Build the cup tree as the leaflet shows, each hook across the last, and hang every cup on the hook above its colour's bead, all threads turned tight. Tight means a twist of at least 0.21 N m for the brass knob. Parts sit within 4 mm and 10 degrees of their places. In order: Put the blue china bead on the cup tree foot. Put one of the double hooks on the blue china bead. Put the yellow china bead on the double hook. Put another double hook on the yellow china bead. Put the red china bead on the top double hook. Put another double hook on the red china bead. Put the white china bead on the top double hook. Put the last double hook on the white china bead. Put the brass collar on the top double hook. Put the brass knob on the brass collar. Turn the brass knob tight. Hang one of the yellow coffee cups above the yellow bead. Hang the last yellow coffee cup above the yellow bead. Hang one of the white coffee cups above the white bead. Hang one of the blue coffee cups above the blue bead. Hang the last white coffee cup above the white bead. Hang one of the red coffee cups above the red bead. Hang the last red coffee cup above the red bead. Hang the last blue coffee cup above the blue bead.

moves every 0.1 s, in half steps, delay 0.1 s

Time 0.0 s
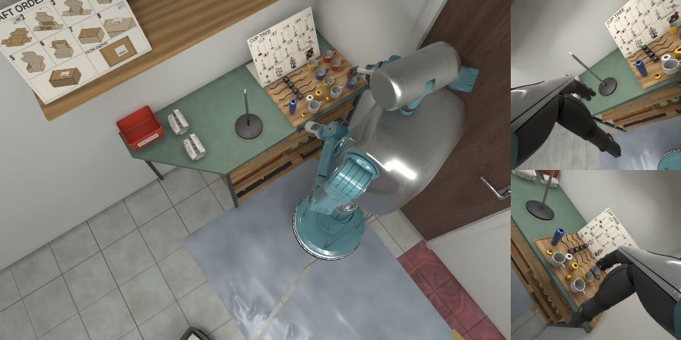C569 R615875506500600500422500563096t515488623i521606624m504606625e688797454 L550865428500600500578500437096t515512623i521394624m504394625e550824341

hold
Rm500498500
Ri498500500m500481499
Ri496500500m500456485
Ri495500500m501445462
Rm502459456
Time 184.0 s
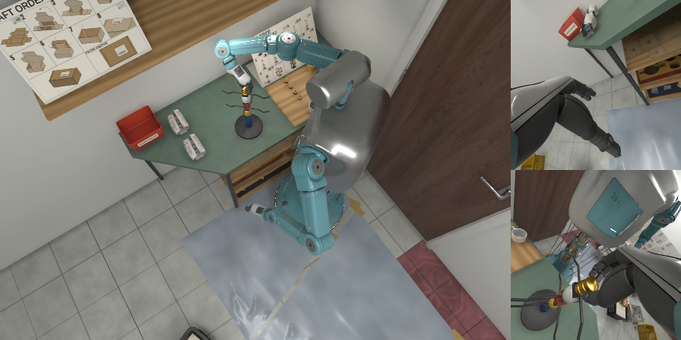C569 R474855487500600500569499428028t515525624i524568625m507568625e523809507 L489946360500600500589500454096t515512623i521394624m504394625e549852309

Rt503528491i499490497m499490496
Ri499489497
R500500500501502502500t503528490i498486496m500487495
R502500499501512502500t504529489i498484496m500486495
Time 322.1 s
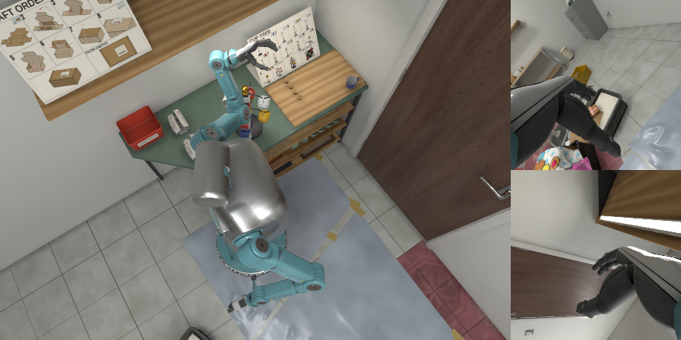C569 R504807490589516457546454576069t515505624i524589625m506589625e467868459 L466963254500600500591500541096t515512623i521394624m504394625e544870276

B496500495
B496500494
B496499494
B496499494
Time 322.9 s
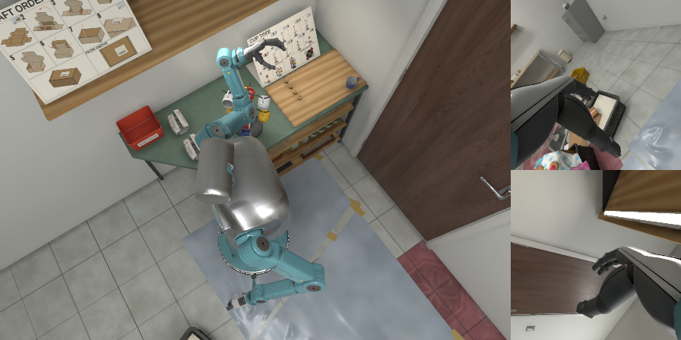C569 R513807491587516454548454574069t515505624i524589625m506589625e474868462 L465963256500600500593500538096t515512623i521394624m504394625e544870275

B495499492
B495499492
B508502512
B515504524
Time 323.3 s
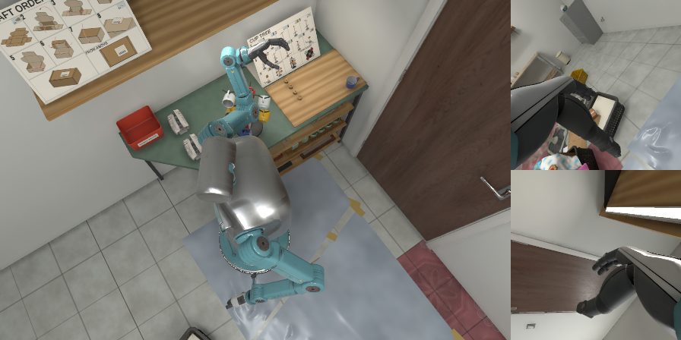C569 R515807491587517453549454574069t515505624i524589625m506589625e475868462 L466963256500600500593500537096t515512623i521394624m504394625e544870275

hold
hold
hold
hold
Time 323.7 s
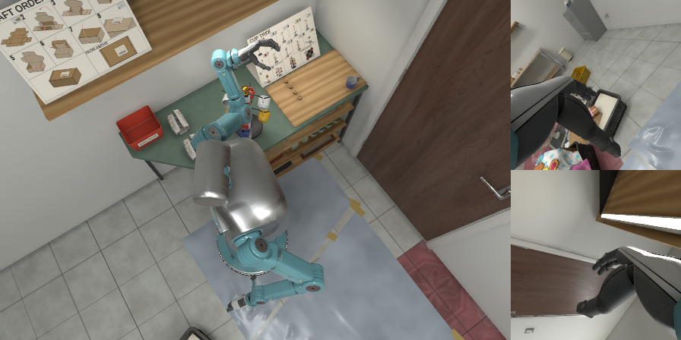C569 R508807491588517456547454576069t515505624i524589625m506589625e470868460 L466963254500600500592500540096t515512623i521394624m504394625e544870276

hold
hold
hold
hold
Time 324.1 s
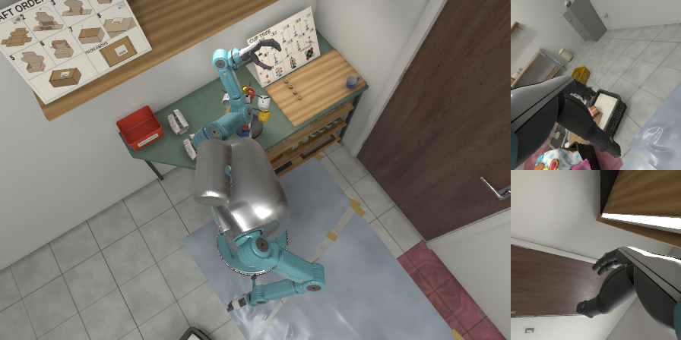C569 R508807491588516456547454576069t515505624i524589625m506589625e470868460 L466963254500600500592500540096t515512623i521394624m504394625e544870276

hold
hold
hold
hold
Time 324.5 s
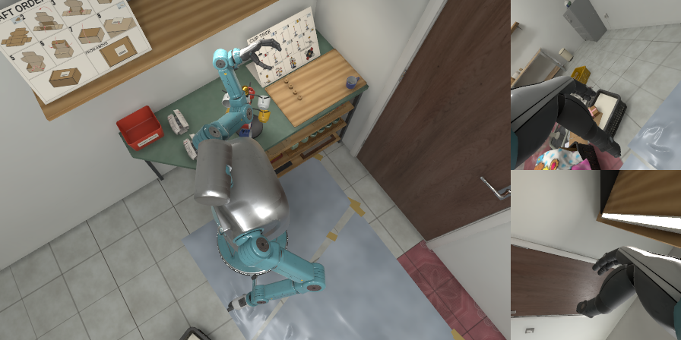C569 R508807491588516456547454576069t515505624i524589625m506589625e470868460 L466963254500600500592500540096t515512623i521394624m504394625e544870276

hold
hold
hold
Re515494497
Re539482490
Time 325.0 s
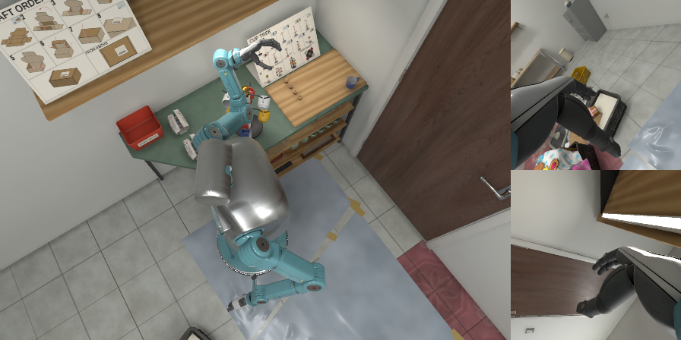C569 R507807491588517456547454576069t515505624i524589625m506589625e471868460 L466963254500600500592500540096t515512623i521394624m504394625e544870276

Re558470485
Re563462482
Re558460483
Re541466489
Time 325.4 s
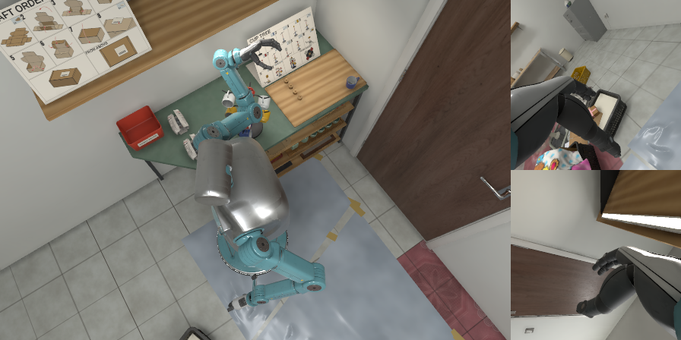C569 R508807491588516456546454576069t515505624i524589625m506589625e483860457 L466963254500600500592500540096t515512623i521394624m504394625e544870276

hold
hold
hold
B499500499
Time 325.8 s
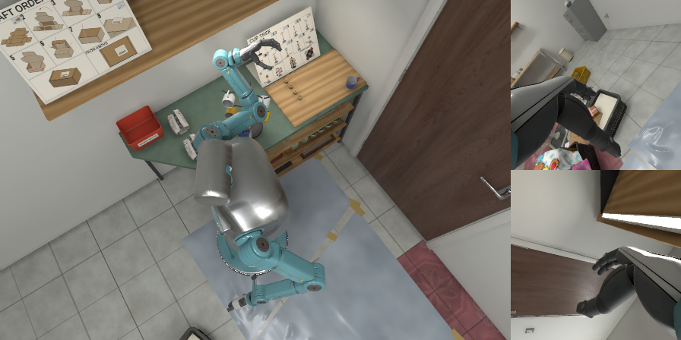C569 R507807491588516456547454576069t515505624i524589625m506589625e485858456 L466963254500600500592500540096t515512623i521394624m504394625e544870276

B496500493
B490499483
B484499472
B478498462
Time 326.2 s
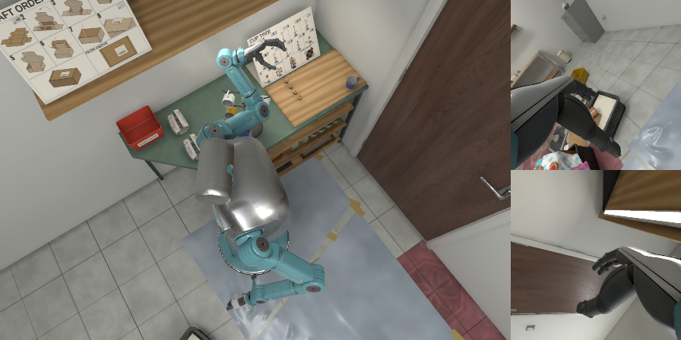C569 R517807491586516452550454573069t515505624i524589625m506589625e493859457 L465963256500600500594500535096t515512623i521394624m504394625e543870274

B473498452
B468498444
B464499437
B460499431
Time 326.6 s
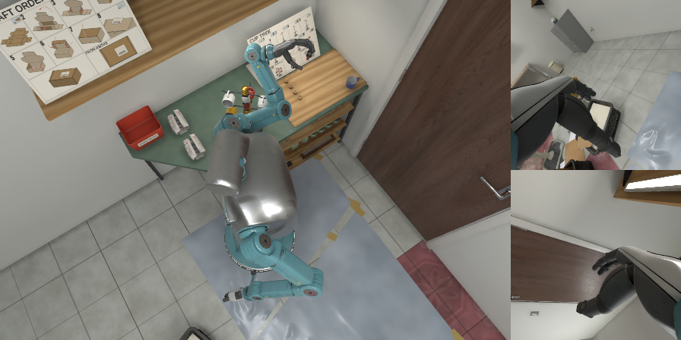C569 R551807487577516438562454564069t515505624i524589625m506589625e522859458 L461963265500600500598500520096t515512623i521394624m504394625e541870270

B458499426
B456499423
B455499422
B455499422
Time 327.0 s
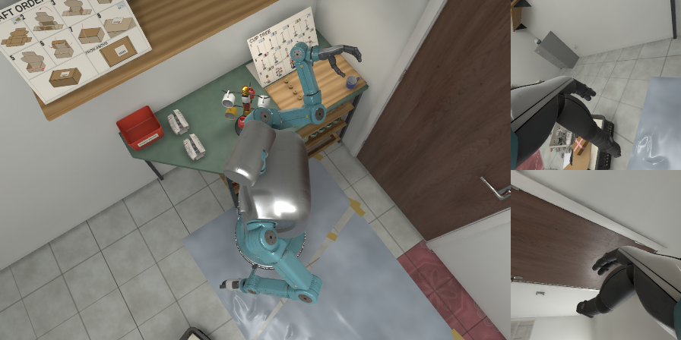C569 R597807473560516422575454548069t515505624i524589625m506589625e562859451 L458963278500600500600500496096t515512623i521394624m504394625e537870264

B456499423
B458499425
B460498429
B463498435
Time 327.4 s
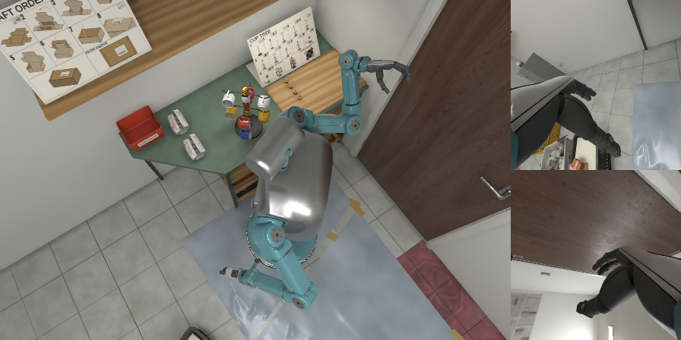C569 R638807449541516410584454530069t515505624i524589625m506589625e599859436 L458963290500600500596500474096t515512623i521394624m504394625e532870259

B467499442
B472499451
B477499460
B483499469
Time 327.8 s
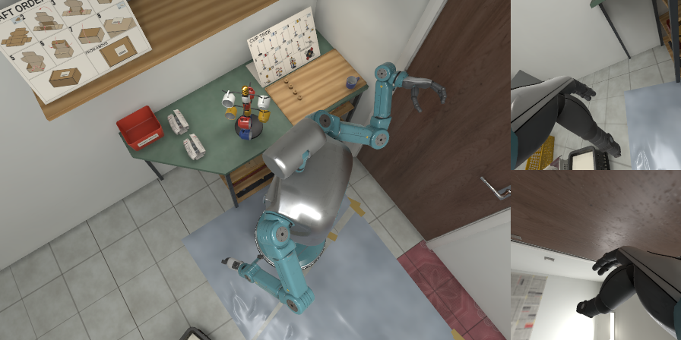C569 R662807427526517405587454516069t515505624i524589625m506589625e622859421 L460963299500600500591500459096t515512623i521394624m504394625e528870256

B489499479
B495499490
hold
hold
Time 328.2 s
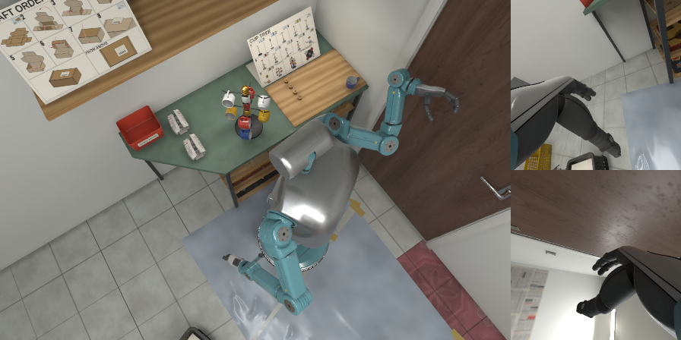C569 R668807422523516404588454513069t515505624i524589625m506589625e627859416 L460963301500600500590500455096t515512623i521394624m504394625e527870256

hold
hold
R499496503503496501500
R498494508506490498500e496508519
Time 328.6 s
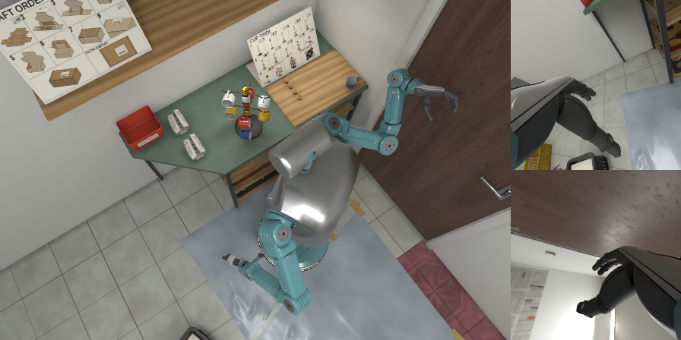C569 R667807422524517404588454514069t515505624i524589625m506589625e627858417 L460963301500600500590500456096t515512623i521394624m504394625e527870256

R497498521511480498500e486526541
R497508536513474498500e478536553
R496524555513470498500e465548569
R496536570513466498500e455554566
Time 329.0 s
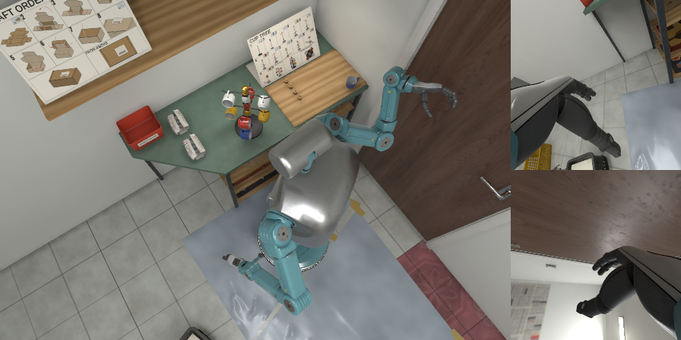C569 R668809429540525412584451524069t515505624i524589625m506589625e622865428 L460963301500600500590500456096t515512623i521394624m504394625e527870256

R494548581513464498500
R493554587511464498500
R492560588509464499500
R490560589507464503500
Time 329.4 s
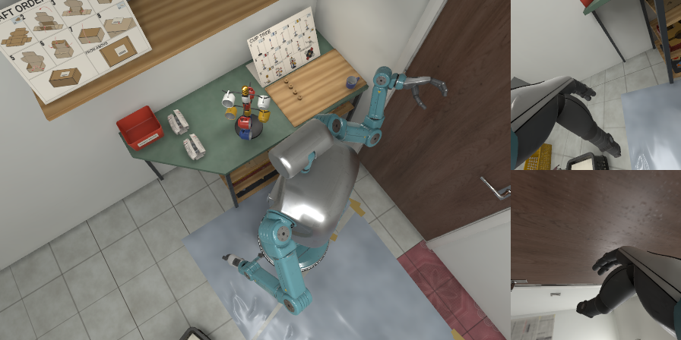C569 R667820448561530427575448541069t515505624i524589625m506589625e613875434 L460963301500600500590500456096t515512623i521394624m504394625e527870256

R487560588505464504500
R486560587503464505500e469530494
R483560586500464507500e474526493
R482560587498464511500e474522498
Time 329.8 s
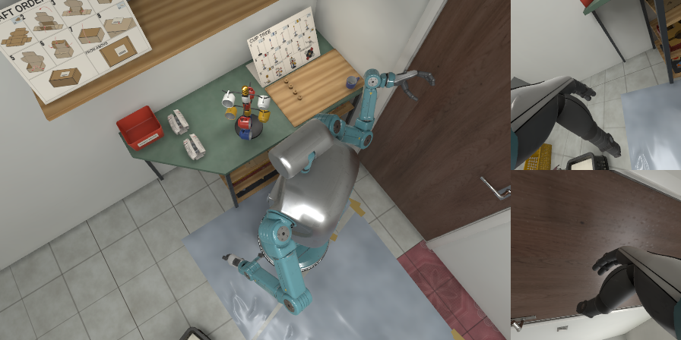C569 R664832467577534446564449558069t515505624i524589625m506589625e607882434 L460963301500600500590500456096t515512623i521394624m504394625e527870256

R479560587497464514500e474518501
R477560583496466515500e478516503
R474560583495466518500e480514506
R473560581495468521500
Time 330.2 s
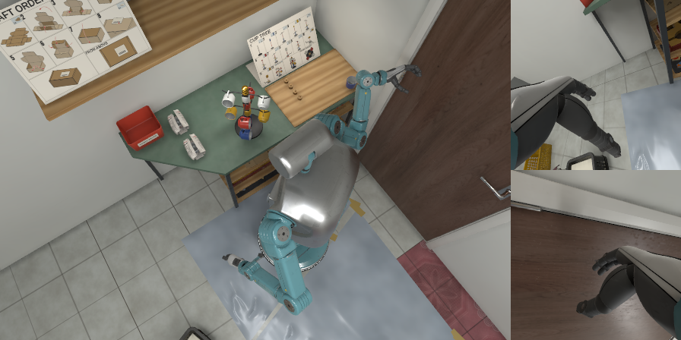C569 R660845486584541465552458574069t515505624i524589625m506589625e602885435 L460963301500600500590500456096t515512623i521394624m504394625e527870256

R469558579493468522500
R468560577491470523500
R466560576491472526500
R464560572492472527500
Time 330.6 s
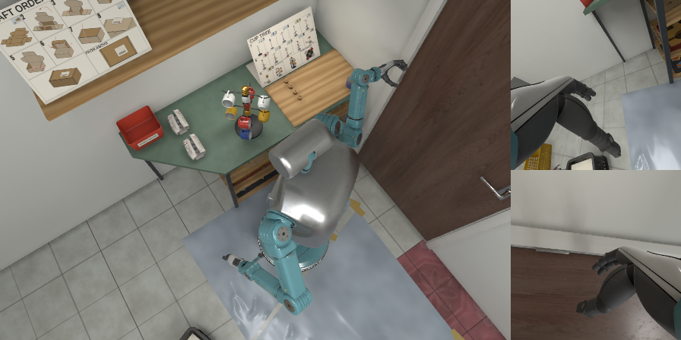C569 R653858502582554480541470586069t515505624i524589625m506589625e598886439 L460963301500600500590500456096t515512623i521394624m504394625e527870256

R461564572493474529500
R460564570493476529500
R458566570494476531500
R458568570494476531500e488496525
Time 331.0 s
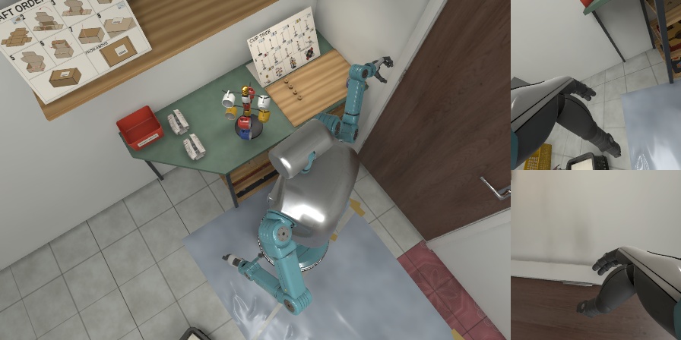C569 R644872518572569490530483594069t515505624i524589625m506589625e594887445 L460963301500600500590500456096t515512623i521394624m504394625e527870256

R456570568492478532500
R457572565493480533500
R456572563495480532500e491494526
R455574562495480532500e496492522
